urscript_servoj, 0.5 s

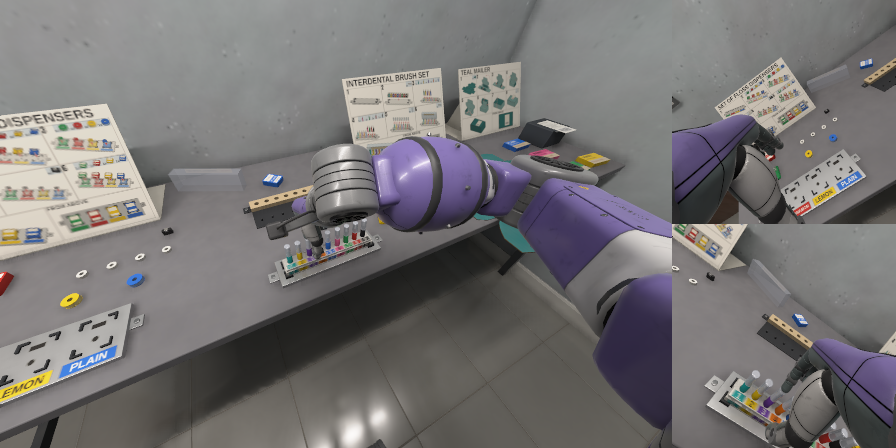R joints 101 48 -71 134 45 -95 77, 468 -116 103, -1 0 -100, 100 0 -1, 25, tips 15 19 124, 15 75 125, 6 44 74, -10 41 66. L joints 122 93 -46 125 96 -95 33, 379 358 323, 0 0 -100, -100 0 0, 96, tips 15 12 123, 21 -106 124, 4 -106 125, -13 -107 122. Torso joints 337. Base. Head -25 45. Camera 185 -35 440, 64 -31 -70, -43 -90 0
servoj([1.7571, 0.8425, -1.2383, 2.3336, 0.7790, -1.6518, 1.3458]) # right
rq_move(187) # right
set_thumb([0.015, 0.019, 0.124]) # right
set_index([0.015, 0.075, 0.125]) # right
set_middle([0.006, 0.044, 0.074]) # right
set_ring([-0.010, 0.041, 0.066]) # right
servoj([2.1365, 1.6231, -0.7969, 2.1819, 1.6693, -1.6546, 0.5759]) # left
rq_move(0) # left
set_thumb([0.015, 0.012, 0.123]) # left
set_index([0.021, -0.106, 0.124]) # left
set_middle([0.004, -0.106, 0.125]) # left
set_ring([-0.013, -0.107, 0.122]) # left
set_torso([0.337])
set_base([0.000, 0.000, 0.0000])
set_head([-0.4446, 0.7779])

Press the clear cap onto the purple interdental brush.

servoj([1.7177, 0.8607, -1.2578, 2.3385, 0.7326, -1.6211, 1.3483]) # right
set_thumb([0.015, 0.018, 0.124]) # right
set_index([0.014, 0.075, 0.126]) # right
servoj([2.1355, 1.6169, -0.7970, 2.1798, 1.6657, -1.6574, 0.5781]) # left
set_base([0.000, 0.000, 0.0001])
set_head([-0.4431, 0.7775])
